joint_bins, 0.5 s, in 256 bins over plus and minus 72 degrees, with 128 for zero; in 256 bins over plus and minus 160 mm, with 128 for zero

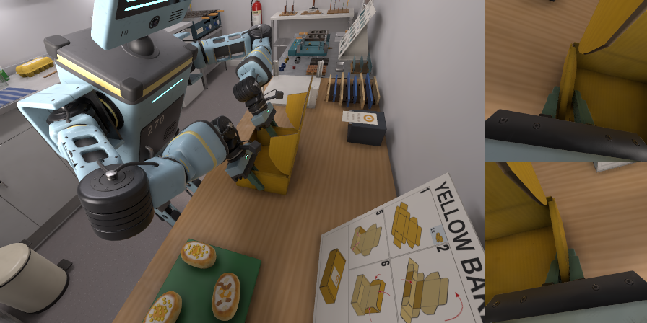R joints 121 35 -104 124 50 -81 95, 501 -120 26, 55 -1 -84, 1 -100 2, 11. L joints 126 35 -108 125 52 -75 99, 502 113 38, 55 -5 -83, -1 -100 5, 26. Torso joints 381. Base. Camera 645 -554 533, -31 68 -67, 94 33 -9

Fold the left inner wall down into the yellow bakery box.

128 128 128 128 128 128 128 25 129 128 127 128 128 124 128 24 128 128 128 128
